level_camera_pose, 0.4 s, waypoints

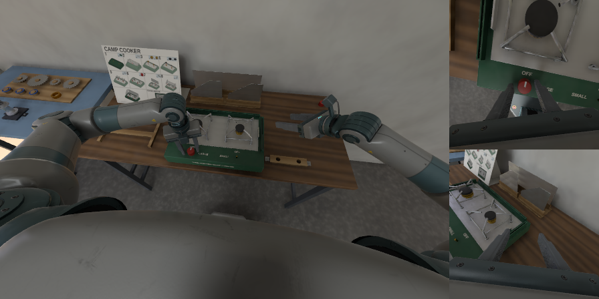R 257 495 423, -40 64 65, 85 0 53, 71. L -155 599 340, 0 100 -1, 97 0 24, 52. Base. Head 8 60. Camera 692, 0 87 50, 100 0 0
R564624356460564565585500553071 L461650335500600499597500524052 B500500500 E500500

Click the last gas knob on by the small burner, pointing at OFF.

L459632340499600508599499516052
